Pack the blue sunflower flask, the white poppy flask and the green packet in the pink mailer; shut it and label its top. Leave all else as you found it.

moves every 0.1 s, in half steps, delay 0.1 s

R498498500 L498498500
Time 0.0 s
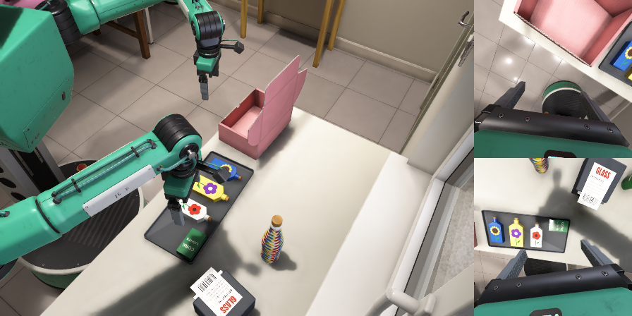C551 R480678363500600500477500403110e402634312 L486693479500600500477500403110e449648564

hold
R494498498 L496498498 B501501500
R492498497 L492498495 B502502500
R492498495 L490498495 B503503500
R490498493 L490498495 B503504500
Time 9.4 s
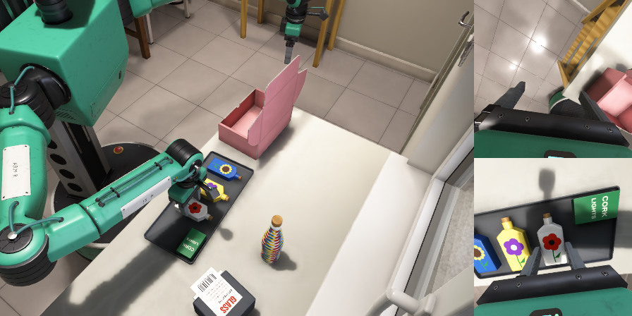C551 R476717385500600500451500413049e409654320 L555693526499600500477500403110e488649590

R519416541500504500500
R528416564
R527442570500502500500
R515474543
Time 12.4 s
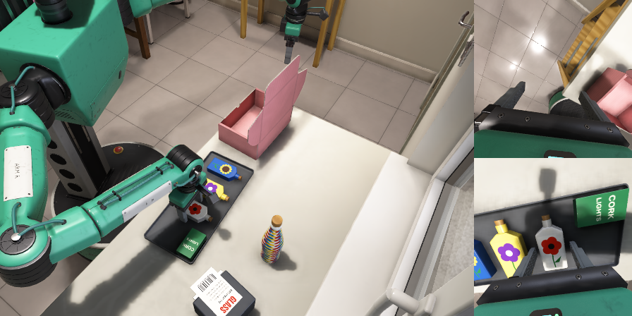C551 R476724384500600500451500413055e409655320 L555693526499600500477500403110e488649590

hold
hold
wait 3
R498486500
R498466500
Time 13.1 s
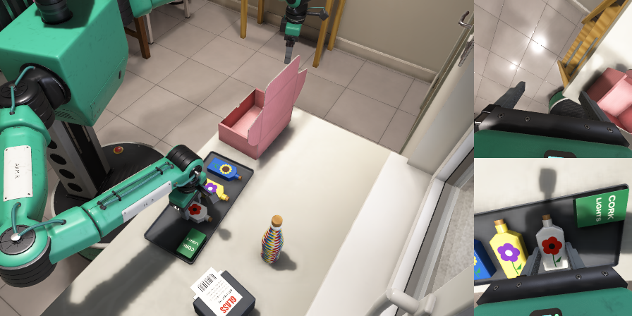C551 R476723384500600500451500413048e409655320 L555693526499600500477500403110e488649590

R502444506
R505426514500502500500
R514416531
R523410552500502500500e553460524
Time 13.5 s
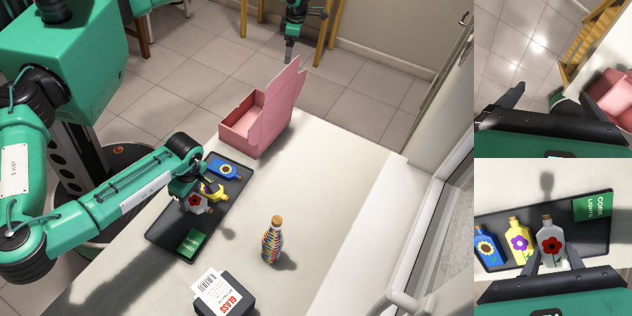C551 R477712386500600500450500413048e410652320 L555693526499600500477500403110e488649590

R531422574500504500500e576460537
R536446595500504500500e591464550
R539472607500504500500
R541488609
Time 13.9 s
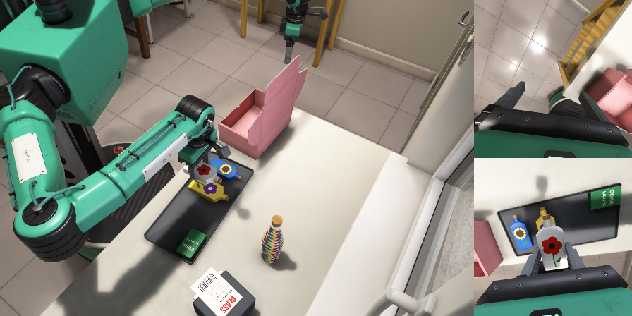C551 R484698403500600500448500415048e424644328 L555693526499600500477500403110e488649590

R543496609500502498500
R547502607500502498500
R553504606500504498500e585496584
R557504602e578496589
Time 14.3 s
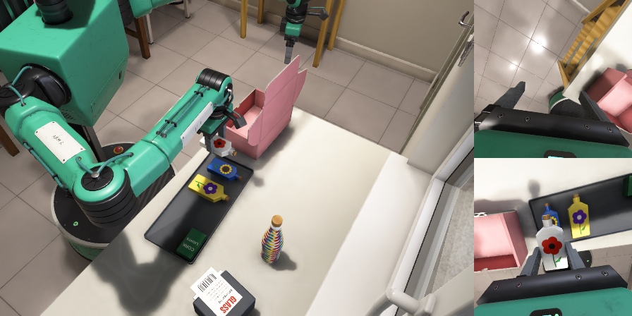C551 R496698429500600500446500416048e450642349 L555693526499600500477500403110e488649590

R562504598500502498500e574500597
R568504595500502498500e566508597
R572504593502504498500e559510600
R572504591e553510604
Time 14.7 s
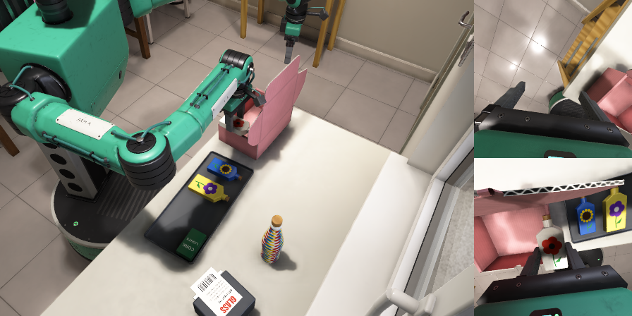C551 R510699451500600500444500417048e464642370 L555693526499600500477500403110e488649590

R570504589500502498500e545508605
R568504585500502498500e539508609
R559504570e528508594
R545502551500502498500
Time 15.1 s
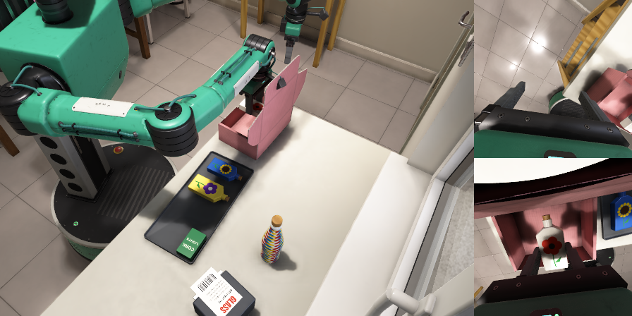C551 R523701468499600500443500418048e471643387 L555693526499600500477499403110e488649590

R526498530
R509498511
hold
hold
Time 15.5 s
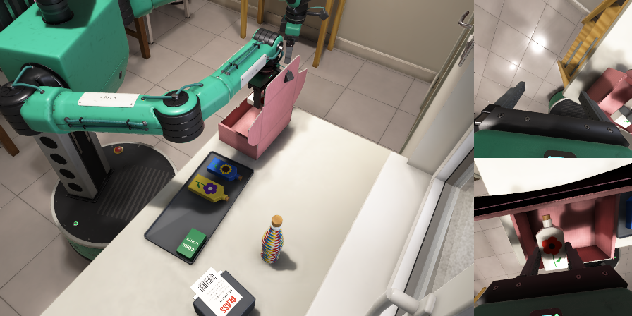C551 R528701474500600500442500418048e474644398 L555693526499600500477499403110e488649590

hold
hold
R498496498
R498496496
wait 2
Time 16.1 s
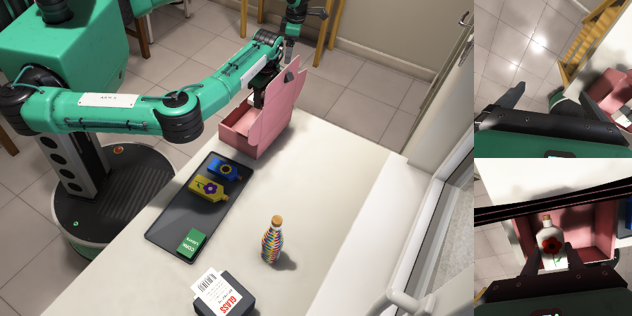C551 R528701473500600500442500418048e474644397 L555693526499600500477499403110e488649590

hold
R496520502
R496548504
R498570504
R498576500
